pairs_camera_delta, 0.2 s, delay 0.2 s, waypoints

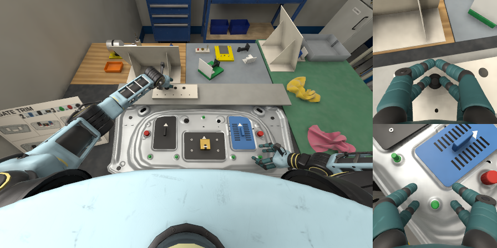R 369 153 624, -41 5 91, 64 -69 33, 60, tips 19 -38 131, 19 38 131, -19 38 131, -19 -38 131. L -122 -255 773, 11 -20 97, 98 16 -8, 0, tips 18 7 131, 19 -7 131, -19 -15 131, -19 16 131. Base. Head 0 64. Camera 635, 0 -43 -90

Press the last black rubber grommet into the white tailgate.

R: position x=+0 y=+0 z=+0 rotation rx=+0.2 ry=+0.0 rz=+0.2 thumb thumb_x=+0 thumb_y=+0 thumb_z=+0 index index_x=+0 index_y=+1 index_z=+0 middle middle_x=+0 middle_y=+0 middle_z=+0 ring ring_x=+0 ring_y=+0 ring_z=+0 | L: position x=+10 y=-4 z=-31 rotation rx=+0.0 ry=-0.4 rz=+0.2 thumb thumb_x=+0 thumb_y=-9 thumb_z=-4 index index_x=+0 index_y=+13 index_z=-7 middle middle_x=+0 middle_y=+14 middle_z=-5 ring ring_x=+0 ring_y=-15 ring_z=-5 | base forward=-1 left=+0 turn_left=+0.0 | head pan=+0.2 tilt=-0.2
